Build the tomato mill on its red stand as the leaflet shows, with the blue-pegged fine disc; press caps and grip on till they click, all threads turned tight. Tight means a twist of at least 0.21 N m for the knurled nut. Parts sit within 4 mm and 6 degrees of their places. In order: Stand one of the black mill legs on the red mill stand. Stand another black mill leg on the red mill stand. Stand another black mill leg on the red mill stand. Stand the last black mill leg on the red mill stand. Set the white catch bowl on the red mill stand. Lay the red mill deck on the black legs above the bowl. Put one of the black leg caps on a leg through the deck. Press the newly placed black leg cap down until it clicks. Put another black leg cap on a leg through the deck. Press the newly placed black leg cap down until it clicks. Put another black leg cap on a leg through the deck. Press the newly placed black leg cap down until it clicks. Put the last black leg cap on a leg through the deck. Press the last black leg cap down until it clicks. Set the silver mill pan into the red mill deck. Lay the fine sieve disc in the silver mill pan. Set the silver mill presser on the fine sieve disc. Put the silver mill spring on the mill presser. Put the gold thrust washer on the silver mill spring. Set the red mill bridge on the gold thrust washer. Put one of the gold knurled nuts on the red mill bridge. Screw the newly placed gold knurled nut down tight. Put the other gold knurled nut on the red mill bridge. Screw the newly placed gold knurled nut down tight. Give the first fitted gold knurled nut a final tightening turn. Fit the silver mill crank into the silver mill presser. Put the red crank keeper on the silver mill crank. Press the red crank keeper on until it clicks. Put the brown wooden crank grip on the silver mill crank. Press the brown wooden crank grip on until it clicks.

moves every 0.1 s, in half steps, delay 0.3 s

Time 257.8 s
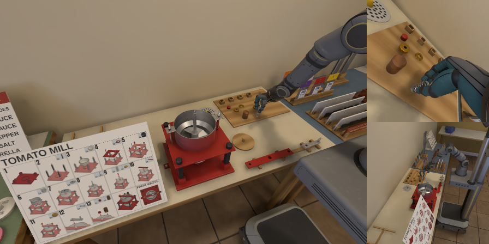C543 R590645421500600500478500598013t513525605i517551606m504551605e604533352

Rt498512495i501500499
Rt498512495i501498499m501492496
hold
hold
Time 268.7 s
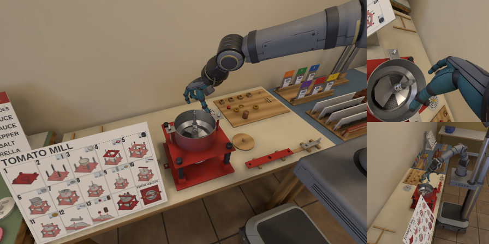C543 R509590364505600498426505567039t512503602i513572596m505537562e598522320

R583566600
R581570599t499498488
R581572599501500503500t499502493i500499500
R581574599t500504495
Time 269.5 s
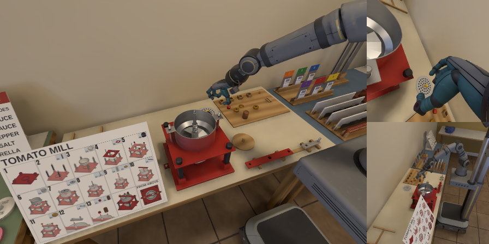C543 R534611394503600499426503567029t513510591i513566591m505537562e604522335

R581574599i500501500
R579574599501500504500m500500501
R579574599
R580574597
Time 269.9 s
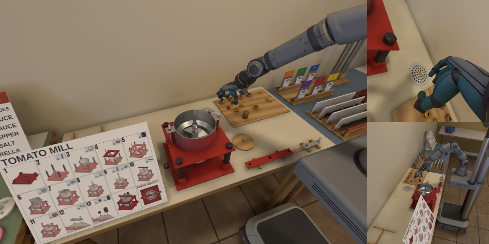C543 R547623409503600499426503567025t513513591i513564591m505536562e610527349

R580574597
R580574597501500503500
R577570593
R573566588
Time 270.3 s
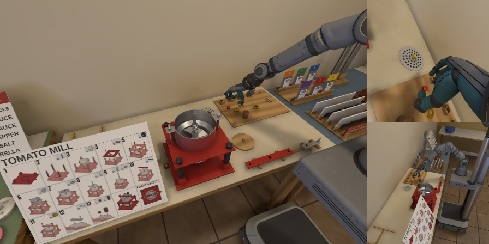C543 R559635424502600499426502567026t513513591i513565591m505537563e618537363

R561554573501502503500
R548542555
R531528537
hold
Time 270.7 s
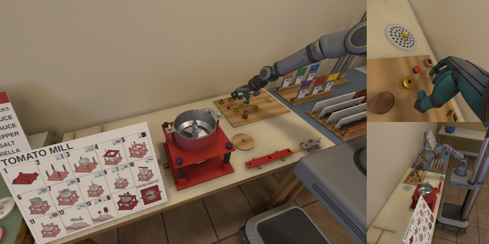C543 R571645438501600499426501567026t513513591i513565591m505537563e627549373

hold
hold
hold
hold
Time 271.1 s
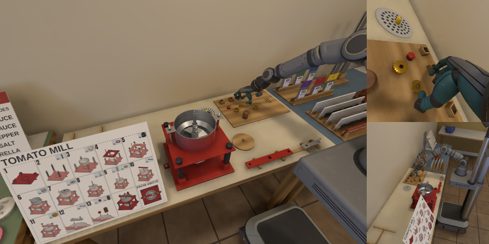C543 R575649442500600499426501567026t513513591i513565591m505537563e630554375

hold
hold
R499498497
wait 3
R500502500
R502512501
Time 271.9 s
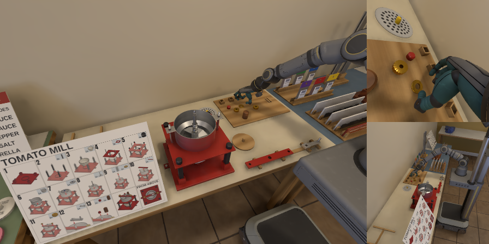C543 R574649442500600500426501568026t513513591i513565591m505537563e630554375

R502522501502498501500
R502530501
R500532500
R500530500
R500526500
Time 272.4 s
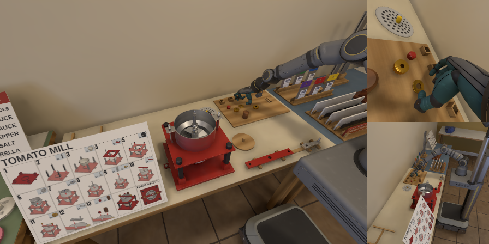C543 R575651442500600500426500567026t513513591i513565591m505537563e630556375

R500518500
R500512500
hold
hold
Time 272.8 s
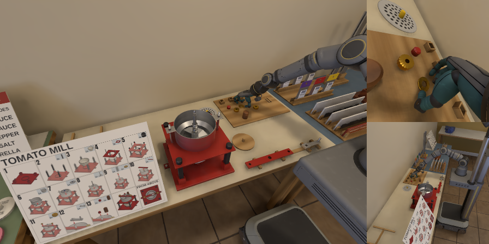C543 R574656442500600500426500567026t513513591i513565591m505537563e630559376

hold
Rt501505500i501495501
hold
hold
Ri500495500
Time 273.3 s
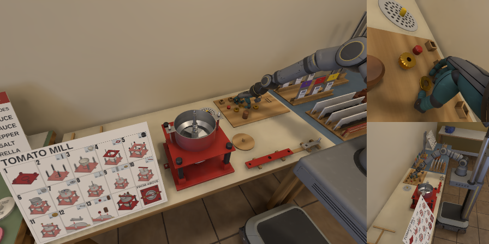C543 R574656442500600501426500567026t513513591i513565591m505537563e630560376

Rt500501500i500495500
Rt500501500i500495500
Rt500503500i500495500
Rt500504500i500496501
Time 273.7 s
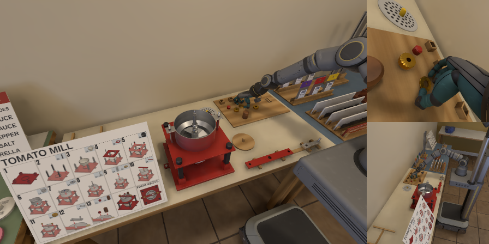C543 R574656442500600501426499567018t514518591i514560591m505537563e630560376

Rt500500499i500499500
Rt500503499i500497499m500500498
R503504499m500500497
Rt501504499i501496498
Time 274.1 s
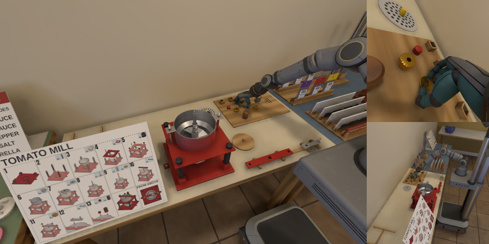C543 R574656442500600501426500567015t514519591i514556592m505537563e630560376

Rt500503499m500500497
Rm500500497
hold
Rm500500497
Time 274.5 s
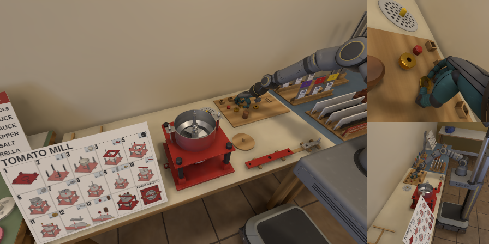C543 R574656442500600501426500567015t514520590i514557592m505537560e630560376

R500500500
R501488498
R503470499498502499500m500501498
R505438498499504502500
R508410494499508502500
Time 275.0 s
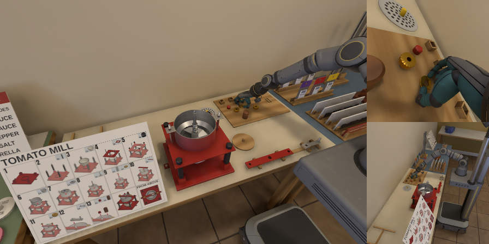C543 R575656442500600501426500567014t514520590i515557591m505537556e630560376

R512386490500514500500
R518370485498522499500t500503500i500497500
R522364480498528499500t500501501i499500502m500499508
R519398483t501504501i500497502
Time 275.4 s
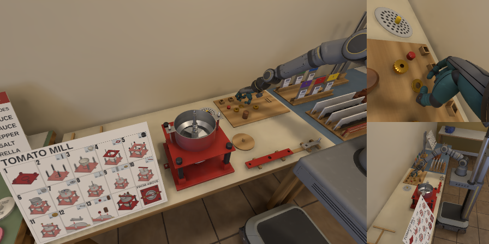C543 R575645441500600500428499569011t514522590i515553590m505538554e631550373

R512440490500514500500t500504500i500497501
Rt501504500i501495500
Rt500504500i500495500
Ri500495500
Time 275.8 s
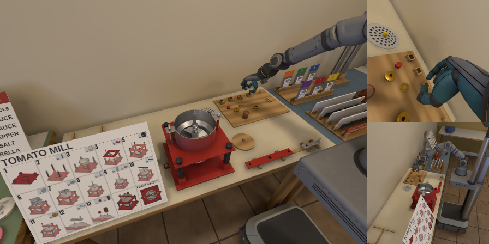C543 R578627438500600500437500578006t514525590i515550592m505537562e629535365

Ri501495500
Rt500503500
R500502500t500499500i499505500
R499516502500498500500t500493500i498512500
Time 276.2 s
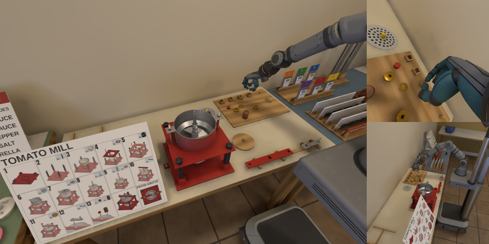C543 R578627438500600500438500578000t515529591i516545592m505537562e628535364

R496534505500496500500t499488501i497517500
R490560509500494500500t499486501i498517500
R487582512500492500500t499489500
R485590514500492500500
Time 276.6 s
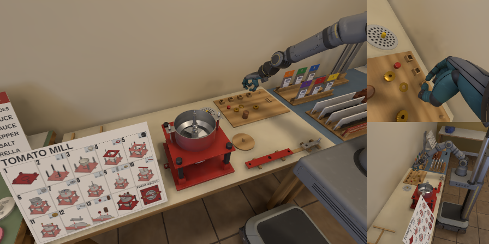C543 R578629439500600500437500578009t514524591i515554592m505537562e628536365

R486586514500492500500
R490572511500494500500
R493554508502494501500
R496534505
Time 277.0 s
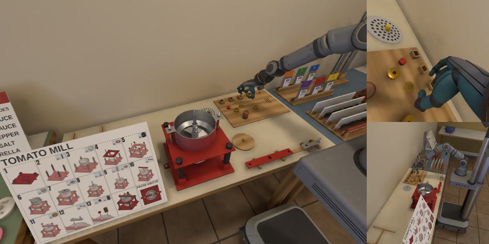C543 R576642441500600500434500575025t513514591i513565592m505537562e627546371

hold
R499506502
R500502500
hold
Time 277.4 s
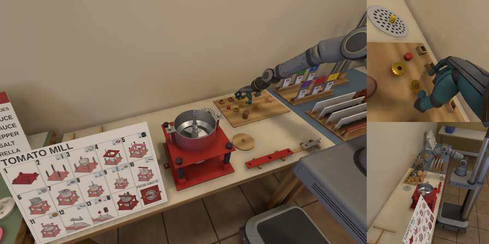C543 R575649442500600500432500573025t513513591i513566592m505537562e627552374

hold
R500510500
R500522500498500499500
R500532500
R502534501
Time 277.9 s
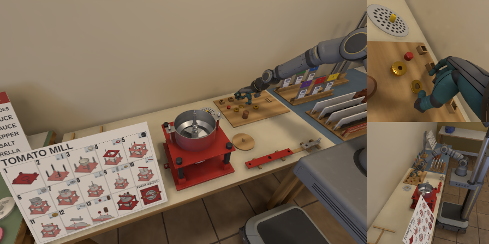C543 R575649442500600501432500573025t513513591i513566592m505537562e627552374

R502530501
R503524499
R500516500
R500510500
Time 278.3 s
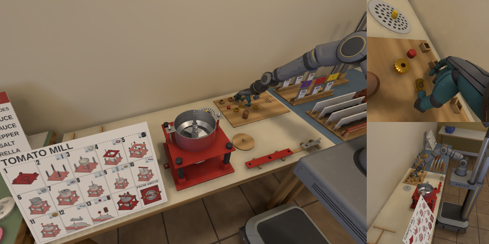C543 R574654442500600500432501573026t513513591i513566592m505537562e627556375

R500506500
hold
hold
Rt500502500i500497500
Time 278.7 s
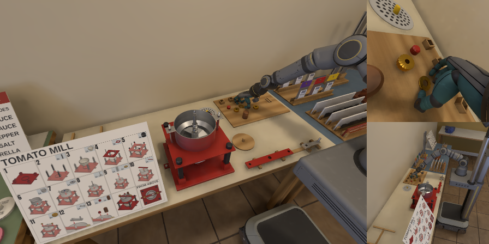C543 R574656442500600500432500573025t513513591i513565591m505537562e627558375

Rt500505500i500495500
hold
Ri500495501
Ri500495501
hold
Rt501503500i501495500
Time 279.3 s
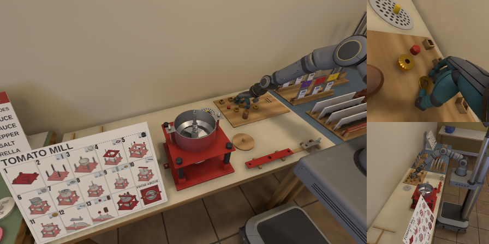C543 R574656442500600500432500573019t513517591i514561591m505537562e627558375

Rt501503500i501495500
Rt501504500i501495500
Rt500500499i500498499
Rt500503498i500496498m500500498
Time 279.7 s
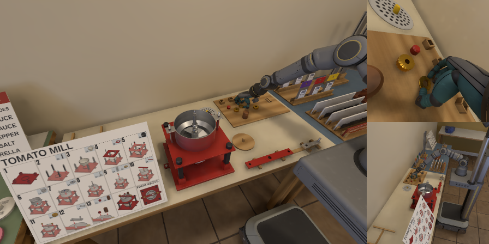C543 R574656442500600500432500573015t514519591i514556592m505537562e627558375

Rm500500497
Rt500504499i501495499
Rm500500497
hold
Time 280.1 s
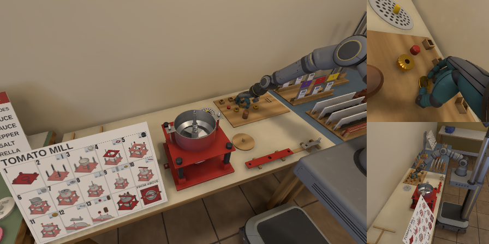C543 R574656442500600500432500573014t514520590i514556591m505537561e627558375

Rm500500497
hold
hold
R500502500
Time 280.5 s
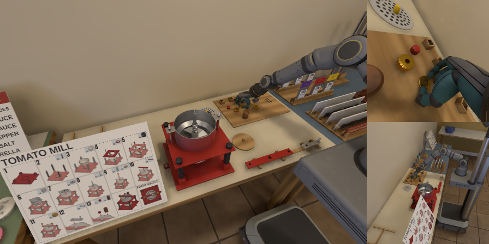C543 R574656442500600500432500573014t514520591i515556592m505537557e627558375

R500500500
R500498500
R500494500
R503490499
R503486499t499504498i501494497m500500498
R502482501
R500480500
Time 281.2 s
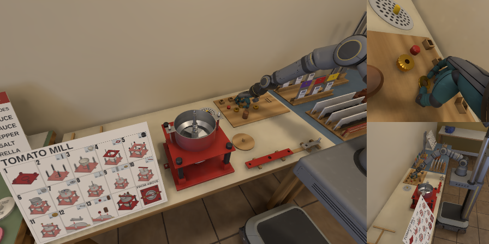C543 R574656442500600500432500573014t514520591i515556592m505537556e627557375

Rm500501498
R500490500
hold
hold
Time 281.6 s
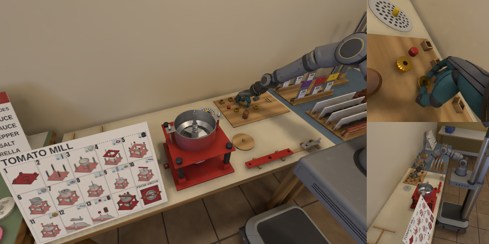C543 R574653442500600500432500573014t514520591i515556592m505537554e627555375

hold
R493490489
R483478477
R467460456500498500500
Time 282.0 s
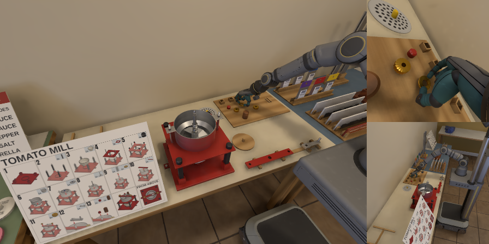C543 R574653442500600500432500573014t514520591i515556592m505538553e627555375

R451444440500496500500
R437430422500494500500
R429424409500492500500
R422420402500492500500
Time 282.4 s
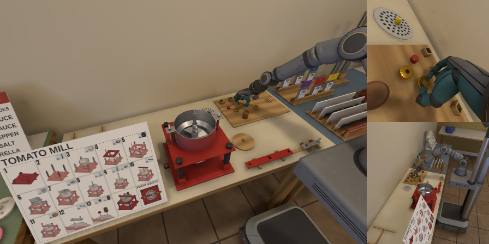C543 R570648437500600500431500573014t514520591i515556592m505538553e624549372

R422418398500492500500
R420418397500492500500
R418416396500492500500
R419418399498492499500
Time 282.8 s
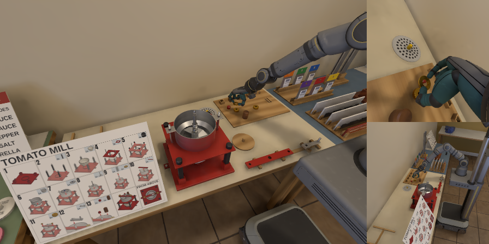C543 R558636422500600500428500570014t514520591i515556592m505538553e617536362

R419418399498492499500
R419418399498492499500
R419416399500492500500
R420416397500492500500
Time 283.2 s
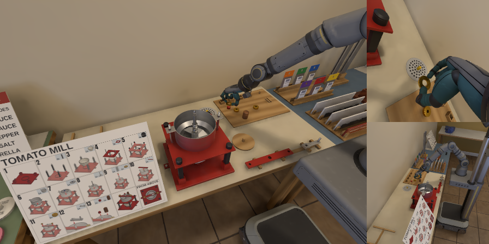C543 R545623406500600500425500567014t514521591i515556592m505538553e609527348

R420418397500492500500
R419418399500492500500
R419418399500492500500
R419418399500492500500
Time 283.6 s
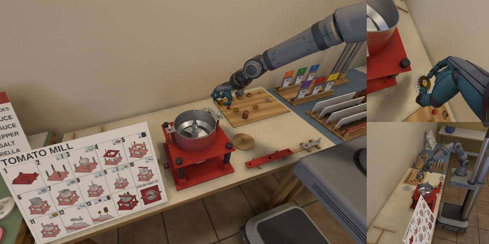C543 R531610391500600500423500563014t514521591i515556592m505538553e605522334

R419420399500492500500
R422430402500492500500
R427442408500492500500
R440460423
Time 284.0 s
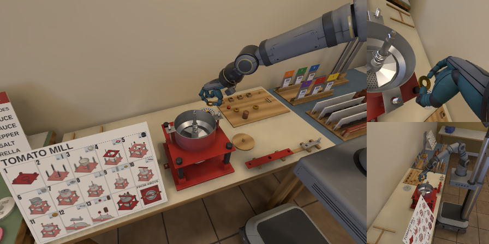C543 R518598375501600500420500560014t514521591i515556592m505538553e603520325

R454472443500496500500
R474484467
hold
hold
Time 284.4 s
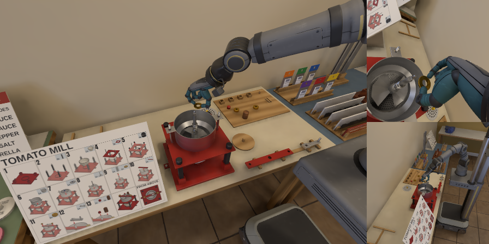C543 R507590362501600501418500557014t514521591i515556592m505538553e600521320

hold
hold
hold
hold
hold
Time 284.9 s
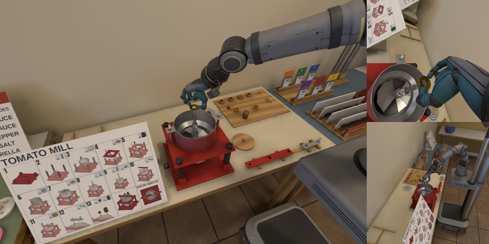C543 R505589360501600501418500557014t514521591i515556592m505538553e599522319

R503500503
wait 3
R503504499494500504500
R503508499488500509500
R504512499486500510500
R504516501486500510500
R504516501488500509500
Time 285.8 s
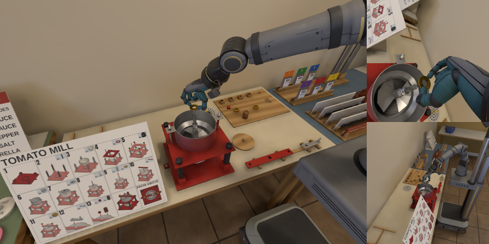C543 R505590360499600499418500557014t514521591i515556592m505538553e599521320

R502516501489500507500
R504518501489500507500
R503520503489500507500
R503524503487500508500
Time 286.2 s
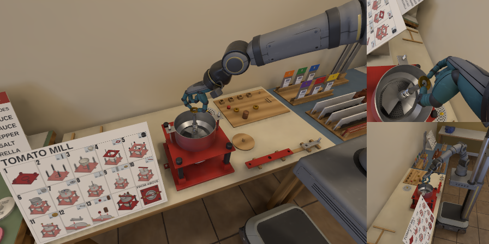C543 R506592359494599492418500557014t514521591i515556592m505538553e600521322

R503528503486500510500
R503532503
R501536503
R501538503
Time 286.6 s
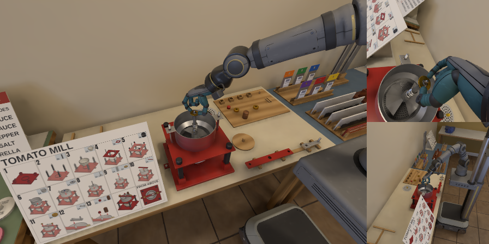C543 R506596359490598485418500557014t514521591i515556592m505538553e601521325

R502538501
R502534501
R502530501
R501520503
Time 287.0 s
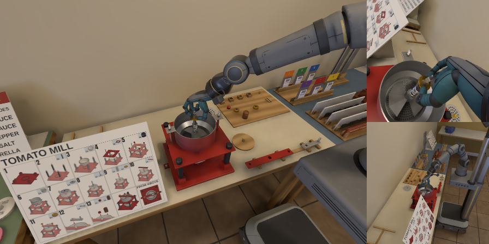C543 R505602359488598483418500557014t514521591i515556592m505538553e600523327

R501514503
Rt499503499i501493497
R502502501
hold
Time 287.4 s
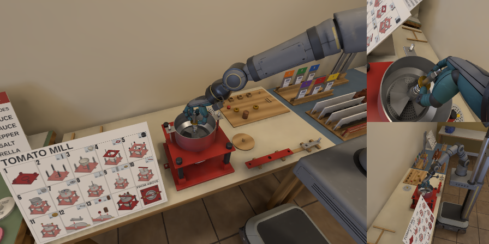C543 R505606359488598483418500557014t514521591i515556592m505538553e598524328

hold
hold
Rt500503499i501495498
R502496501t500501499i500498499
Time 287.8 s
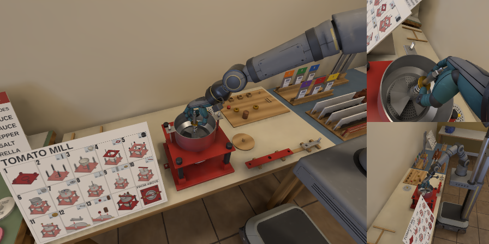C543 R505607359488598483418500557014t514520592i514556592m505538553e598524328

Rt500499500i500501500
Rt500498500i500502500
Rt500497500i500503500
Rt499494500i499507500m500499503
Rt499494500i499508500m500499506
Rt500496499m500498506
